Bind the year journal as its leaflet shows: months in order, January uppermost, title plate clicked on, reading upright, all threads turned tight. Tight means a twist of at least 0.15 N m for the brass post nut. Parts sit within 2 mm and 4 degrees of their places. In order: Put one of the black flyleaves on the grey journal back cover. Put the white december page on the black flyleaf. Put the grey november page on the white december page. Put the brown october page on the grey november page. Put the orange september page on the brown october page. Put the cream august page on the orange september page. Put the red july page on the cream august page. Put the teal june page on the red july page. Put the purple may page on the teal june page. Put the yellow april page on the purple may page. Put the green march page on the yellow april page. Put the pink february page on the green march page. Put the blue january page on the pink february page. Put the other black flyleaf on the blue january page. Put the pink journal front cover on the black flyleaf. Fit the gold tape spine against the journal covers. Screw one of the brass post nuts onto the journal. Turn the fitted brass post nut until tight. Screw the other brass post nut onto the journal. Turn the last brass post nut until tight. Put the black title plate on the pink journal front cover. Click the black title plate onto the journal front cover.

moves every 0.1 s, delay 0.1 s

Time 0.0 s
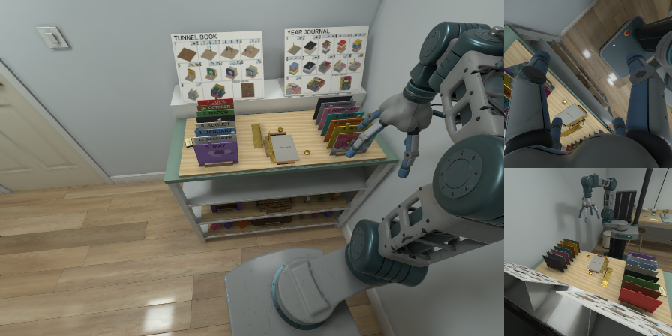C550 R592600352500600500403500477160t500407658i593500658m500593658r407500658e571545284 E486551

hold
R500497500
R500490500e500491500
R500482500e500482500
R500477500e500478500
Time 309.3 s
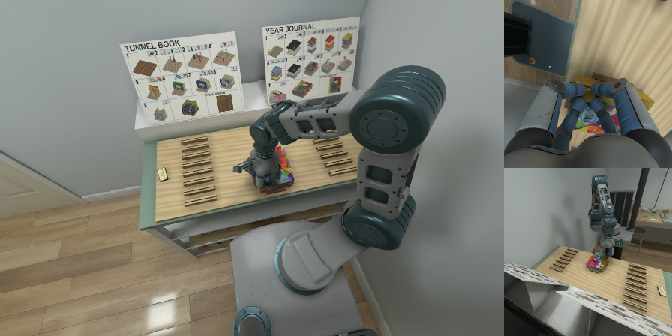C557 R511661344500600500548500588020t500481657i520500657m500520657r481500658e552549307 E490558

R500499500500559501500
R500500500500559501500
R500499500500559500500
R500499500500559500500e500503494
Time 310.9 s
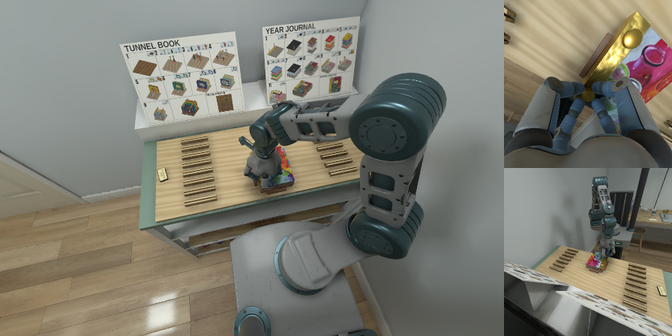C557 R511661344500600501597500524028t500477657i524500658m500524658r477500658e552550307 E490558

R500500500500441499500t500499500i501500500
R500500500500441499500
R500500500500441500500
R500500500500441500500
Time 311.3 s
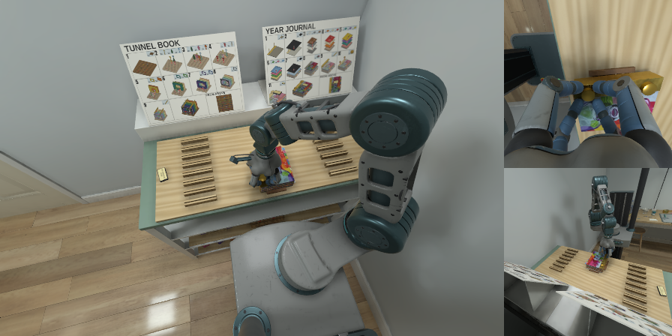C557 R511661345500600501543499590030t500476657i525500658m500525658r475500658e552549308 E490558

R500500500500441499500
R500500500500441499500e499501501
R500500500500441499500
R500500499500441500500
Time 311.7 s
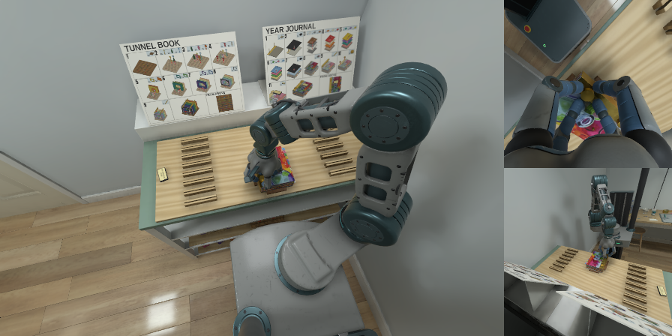C557 R511661344500600501458499591030t500476657i525500658m500525658r475500658e552548308 E490558

R499500501500442500500
R500500501500442499500
R500499500500441499500
R500500500500441499500
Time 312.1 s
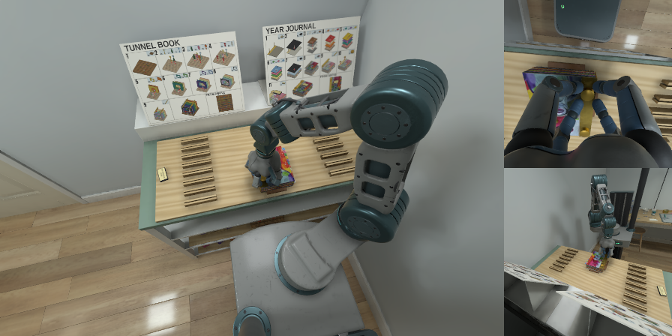C557 R511661345500600500403500526030t500476657i525500658m500525658r475500658e551547310 E490558

R500500500500441500500
R500500500500441500500
R500500500500442499500e500501498
R500500500500442499500
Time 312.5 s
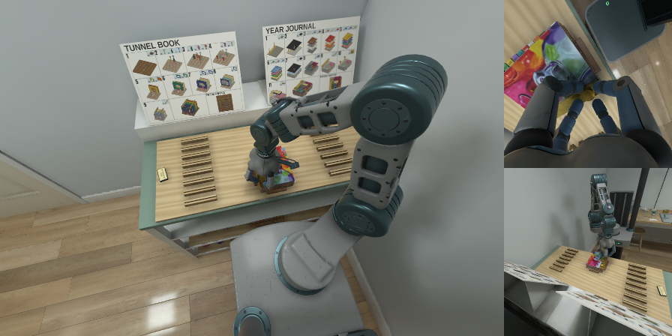C557 R511661345500600500418500442030t500476657i525500658m500525658r475500658e551547310 E490558

R501500499500441500500
R500500500500441500500
R500500500501441500500
R500500500501441500500
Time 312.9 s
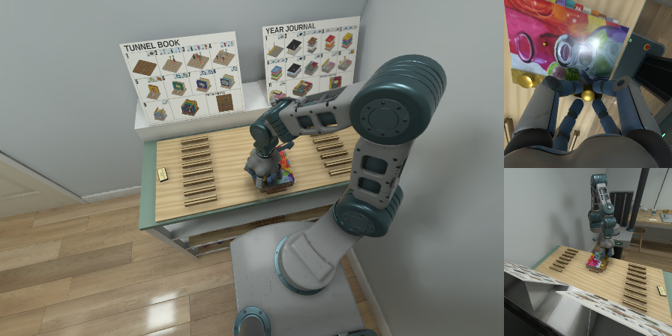C557 R511661344500600500492500400030t500476657i525500658m500525658r475500658e551546311 E490558

R500500500500445500500
R499500500500466500500
R500500500500488500500
hold
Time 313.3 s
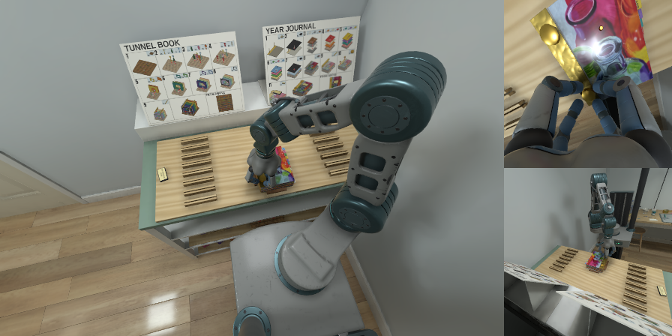C557 R511661344500600500553501415030t500476657i525500658m500525658r475500658e551546311 E490558

hold
R500500500500501499500t500504501i494500500m500494500r506500500
R501500499500506499500t500504501
R501500499500526500500t500505500r506500500
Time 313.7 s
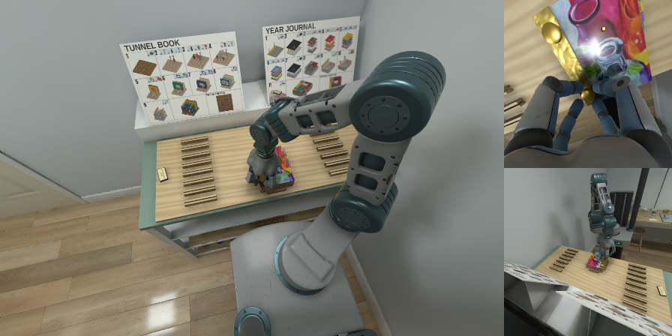C557 R511661344501600500550500413024t500478658i522500658m500521658r478500658e551546311 E490558

R501499500500547500500t500506499i494500499m500494499r507500499
R500499500500557500500t500504498i496500498m500496498r504500498
R500500500500558500500t500506497i492500496m500492496r509500495e501503497
R500500500500559500500t500509496i488500494m500487494r514500493
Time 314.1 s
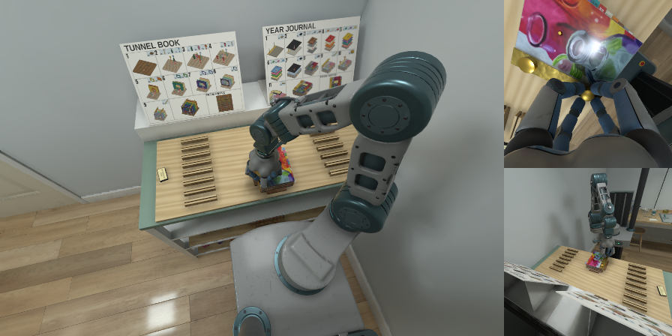C557 R511661344501600500476500403021t500480658i520500658m500520658r480500658e551546311 E490558

R500500500500559500500t500509496i487500494m500487493r514500493
R500500500500559500500i488500494
R500499500500559500500
R501499500500559500500
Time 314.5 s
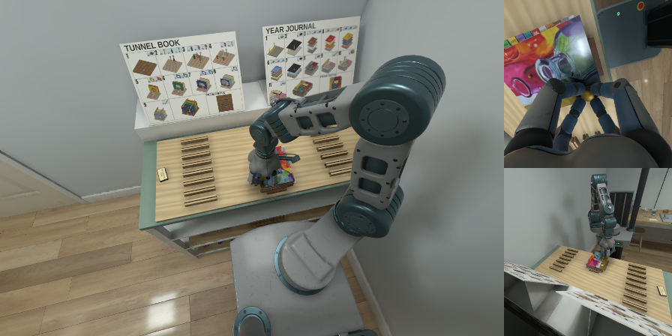C557 R511661344500600500410500457020t500480658i519500657m500519657r480500658e551547311 E490558

R501499500500559500500
R500499500500559500500e502503496
R500499500500559500500
R501499500501558500500
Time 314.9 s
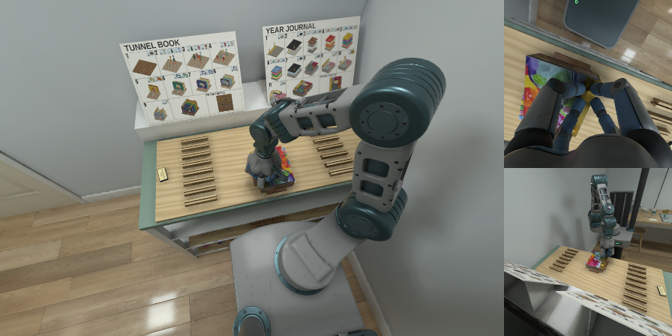C557 R511661345500600500409500542020t500480658i519500657m500519657r480500658e551548310 E490558

R500499500500558500500
R500499500500559500500
R501499500500559500500
R501499499500559500500e502503494
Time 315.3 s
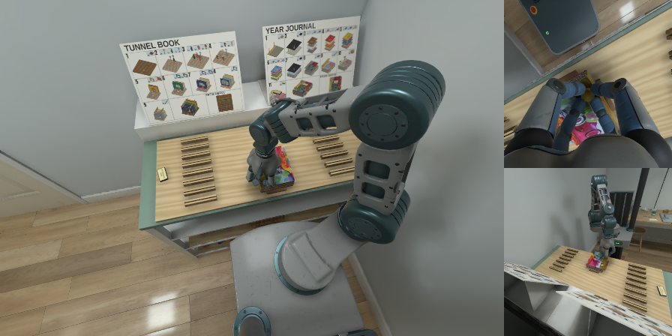C557 R511661344501600500473500596020t500480658i519500657m500519657r480500658e551548309 E490558

R500499499501559500500
R500499499501559500500
R500499500500559500500
R500499499500558501500
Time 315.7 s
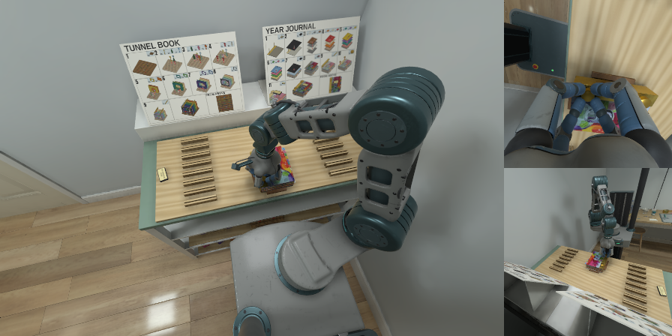C557 R511661344501600500557500582020t500480658i519500657m500519657r480500658e551549308 E490558

R500499499501558501500
R500499500500559500500
R500499500500559500500e501504495
R500499499500559500500
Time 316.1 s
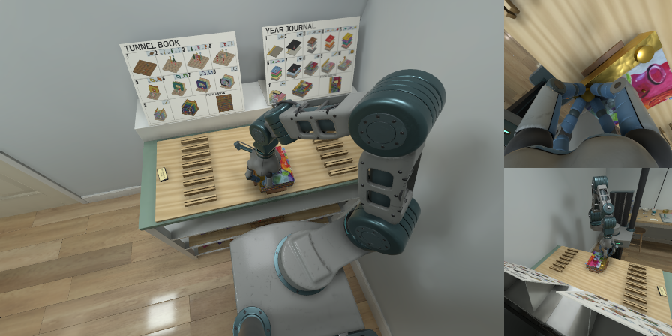C557 R511661344500600500600500509020t500480658i519500657m500519657r480500658e552550306 E490558

R500499499501555500500
R500499500500534500500
R500499500500513500500
R500499500500502500500
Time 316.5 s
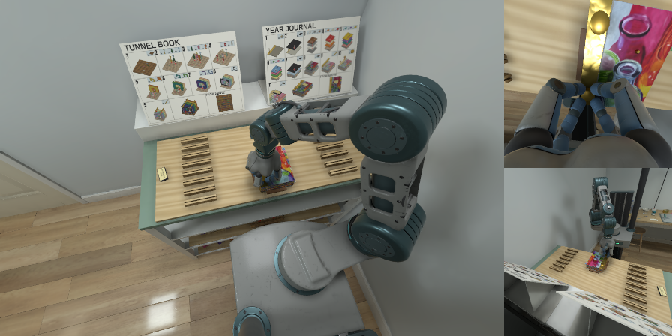C557 R511661344500600500591500457020t500480658i519500657m500519657r481500658e552551306 E490558

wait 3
R500498499
hold
hold
R500497500500499500500t500506497i491501496m500491496r510501495
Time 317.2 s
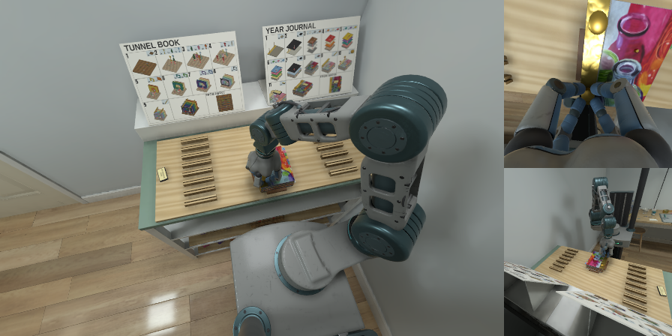C557 R511661344500600500591500458020t500480658i520500657m500519657r481500658e552551306 E490558

R500497500500494500500t500502499i497500499m500497499r503500499
R500497500500475500500t500499500i501500500m500501500r499500500
R500499500500455500500t500496500i504500500m500503500r497500500
R500500500499445500500t500494500i505500500m500505500r494500500
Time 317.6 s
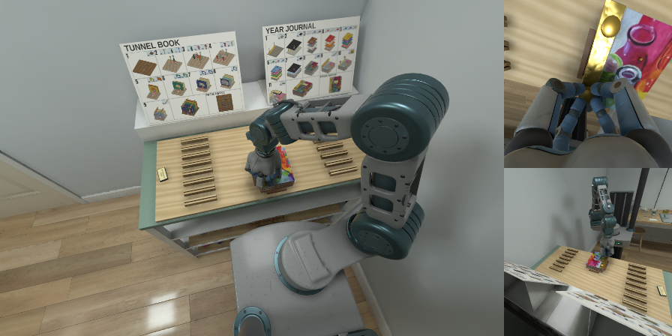C557 R511660345500600500600500492021t500479657i520500657m500520657r480500658e552550306 E490558

R500501500499443500500m500505500r495500500
R500500500500443500500m500503500e500500500
R500500500500443500500
R500499499500443500500m500501500
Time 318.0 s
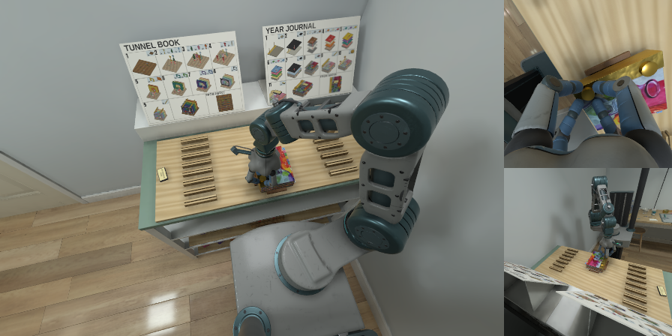C557 R511660344500600500572500570031t500475657i524500657m500524657r475500658e552549307 E490558

R500500500500443500500
R500500500500443500500
R500500500500444500500
R500500500500444500500
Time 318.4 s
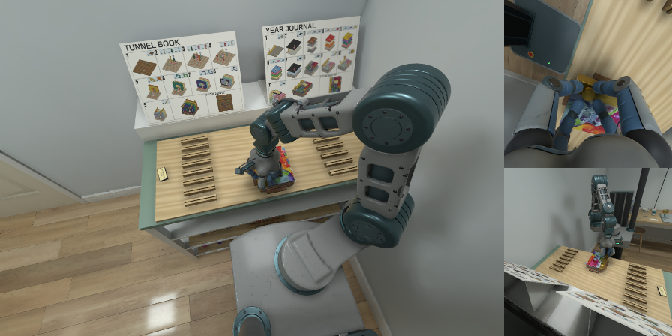C557 R511660344500600500495500600031t500474657i525500657m500525657r475500658e552548308 E490558

R500500501500443500500
R500500500500443499500
R500500500500443499500e498501500
R500500500500443500500
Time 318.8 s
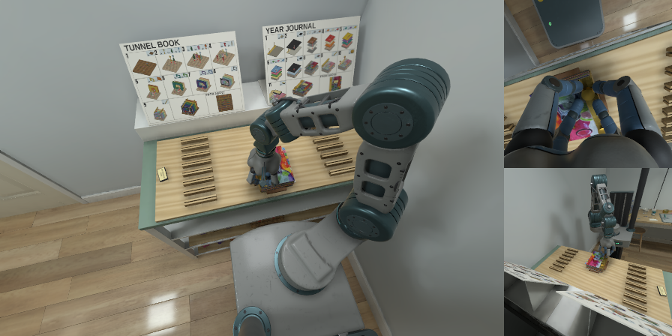C557 R511660344500600500422500563031t500474657i525500657m500525657r475500658e552547309 E490558

R501499499500443500500
R500500500500443500500
R499500501500443499500
R500500500500443499500
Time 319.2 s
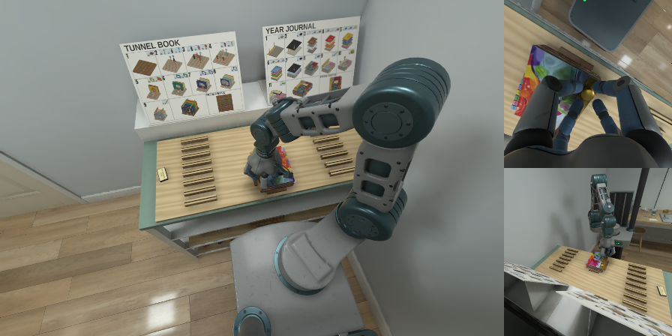C557 R511660344500600500402500483031t500474657i525500657m500525657r475500658e552547310 E490558

R500500500500443500500
R500500500500443500500
R500499500500443500500
R500500500500444500500
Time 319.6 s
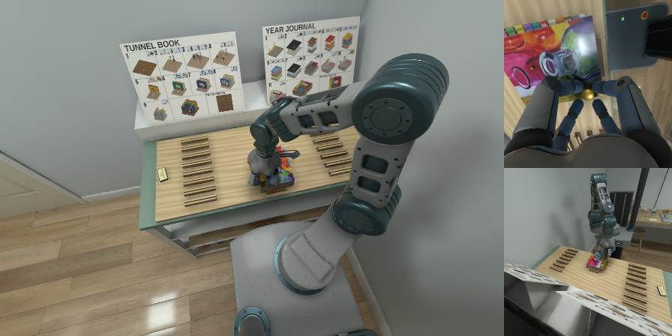C557 R511660344500600500448500415031t500474657i525500657m500525657r475500658e552546311 E490558

R500500500500447500500e500501499
R500500500500467500500
R500499499500488500500
R500500500
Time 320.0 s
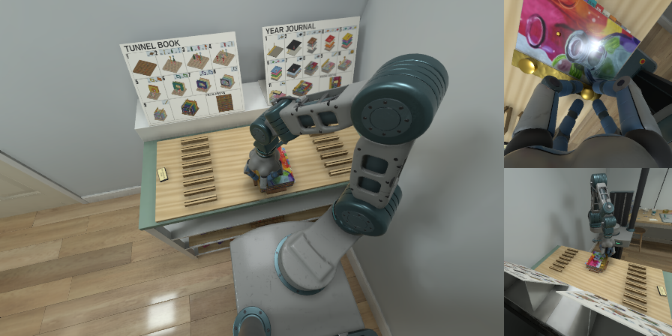C557 R511660344500600500496500400031t500474657i525500657m500525657r475500658e552546311 E490558

hold
hold
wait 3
R500501501
hold
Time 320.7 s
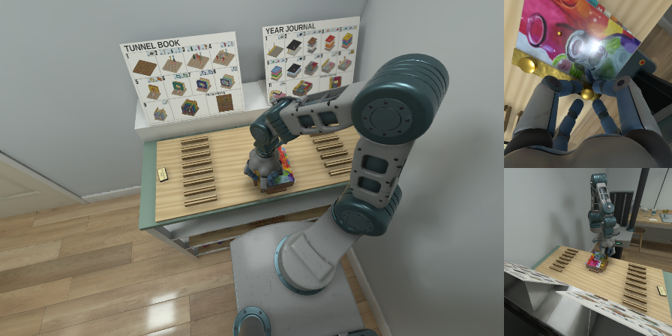C557 R511660344500600500496500400031t500474657i525500657m500525657r475500658e552546311 E490558

R500500500
hold
Rt500505500i495500500m500495500r505500500
R500500501501501500500
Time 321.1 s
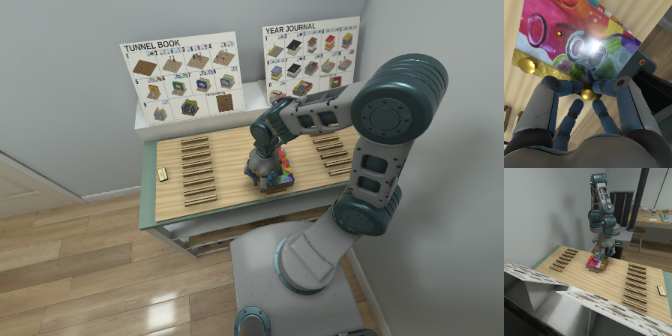C557 R511660344500600500496500400031t500475657i524500657m500525657r475500658e552546311 E490558

R500499502501502500500t500505500i495500500r505500500
R500499501500503500500t500505500i495500500m500495500r506500500
R500500500500503500500t500505500i495500500m500495500r506500500
R500501500500504500500t500505500i498500500m500501500r501500500
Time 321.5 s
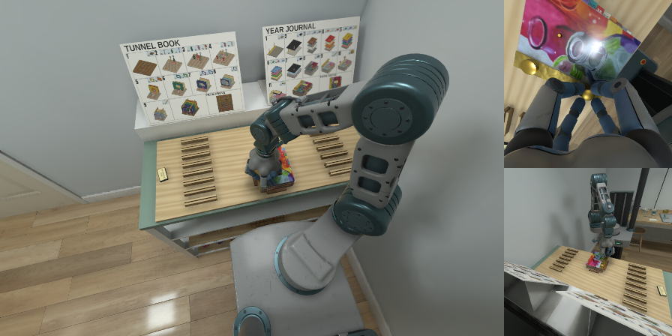C557 R511660345500600500493500400020t500481658i519500658m500520658r480500658e552546310 E490558

Rt500502499i496500498m500496498r505500498
R500501500500502500500t500505497i491500495m500490495r510500495
Rt500504497
Rm500491496
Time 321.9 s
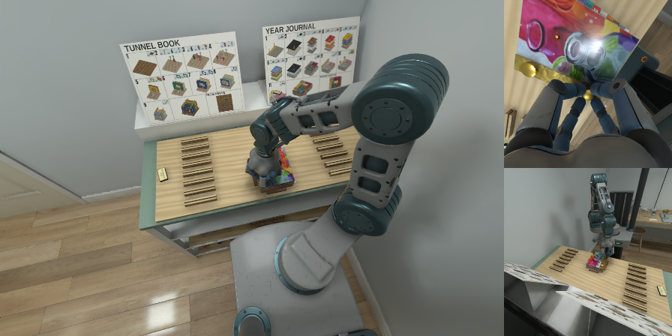C557 R511660345500600501489501401015t500484657i517500657m500518657r482500658e552546310 E490558

Rt500502499m500495498
R501504500500507500500t500502499i495500498m500496498r505500497
R501505500500519500500t500503499i494500498m500495498r506500497
R501506500500527500500i493500497m500494497r507500497
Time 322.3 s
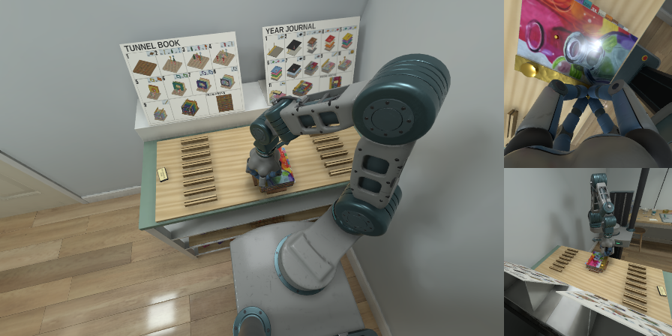C557 R511660345500600501481501402008t500486655i513500655m500513655r488500655e552546310 E490558

R501507500499530500500t500504498i492500496m500493496r508500496
R500508500499531500500i491500496m500492496r509500496
R500508500499531499500t500505498i490500495m500491496r510500495
R500507500500531499500t500505498i489500495m500489495r511500495
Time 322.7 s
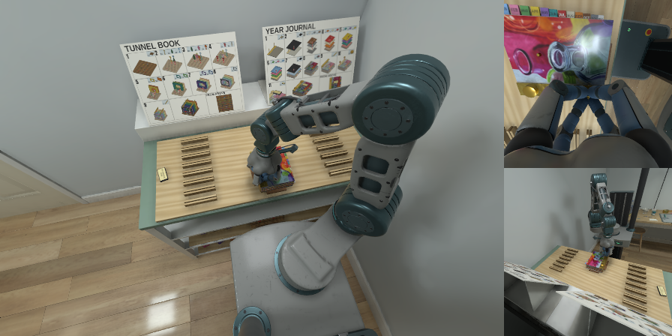C557 R511660345499600500441500419006t500488655i513500655m500513654r488500655e552546311 E490558

R500508500500531500500t500506497i488500494m500488494r512500494
R500508500500531500500i487500493m500487493r513500493
R500507501499531500500t500507496i486500492r514500492
R500507501499530500500
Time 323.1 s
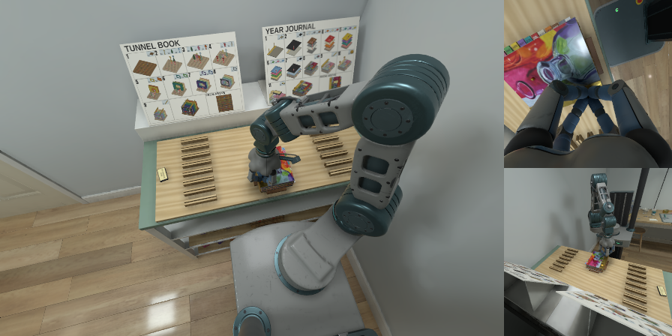C557 R511660345500600501412500453006t500488655i513500655m500513655r488500655e552546311 E490558

R500508500500531500500
R500508500500531500500
R500507501500531500500
R500507501499531500500
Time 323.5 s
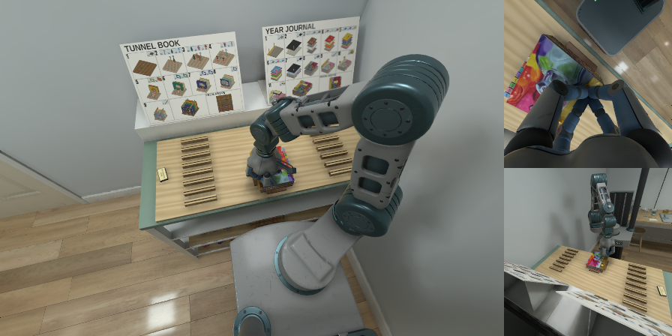C557 R511660345500600501400500496006t500488654i513500655m500513655r488500655e552546311 E490558

R500508501500531500500
R500508501500531500500
R500507501500531500500
R500507501499531500500
